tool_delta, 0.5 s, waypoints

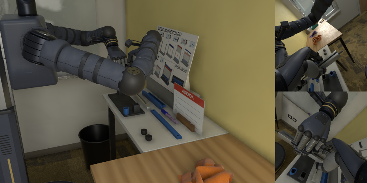R -26 360 1196, -16 98 11, -44 -17 88, 38, tips 15 20 124, 21 73 126, 4 73 126, -12 74 122, -27 75 109. L -104 368 1161, 7 98 -17, -40 18 90, 14, tips 16 -30 124, 20 -60 125, 4 -60 126, -12 -61 121, -27 -57 109. Camera 571, 0 36 93, 100 0 0

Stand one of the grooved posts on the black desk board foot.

R497490455499497508501t500500500i500500500m500500500r500500500l500500500 L500500499500500500486t502473490i500516494m500508496r500501499l500500500
